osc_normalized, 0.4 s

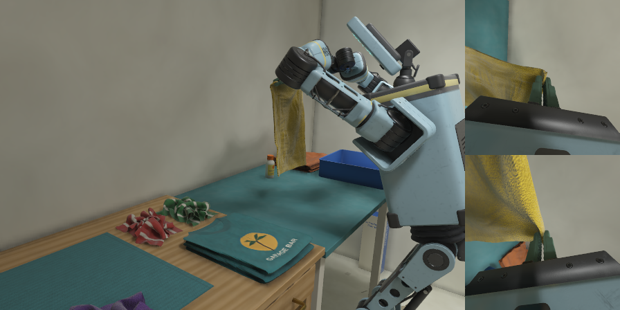R 528 -121 1329, 89 -1 -45, 45 0 89, 6. L 524 110 1326, 90 0 -45, 45 1 89, 5. Base. Camera -259 1377 1381, 60 -76 -24, -78 -63 2

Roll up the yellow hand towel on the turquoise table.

[0.000, 0.000, 0.000, 0.000, 0.000, 0.000, 0.87, 0.000, 0.000, 0.000, 0.000, 0.000, 0.000, 0.92, 0.010, -0.009, 0.000]
